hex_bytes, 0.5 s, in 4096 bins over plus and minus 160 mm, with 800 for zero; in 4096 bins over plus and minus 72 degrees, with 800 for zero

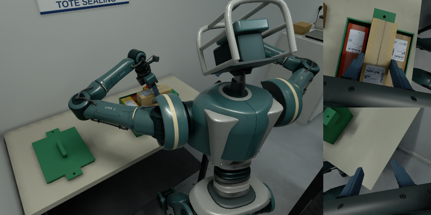R 322 565 1088, -50 87 8, 18 1 98, 60. L -22 590 922, 34 91 22, 53 0 -85, 54. Base. Camera 763, 2 60 80, 100 -3 0

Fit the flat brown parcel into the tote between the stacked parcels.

80080080080080080074A77280192F800800800887800800800
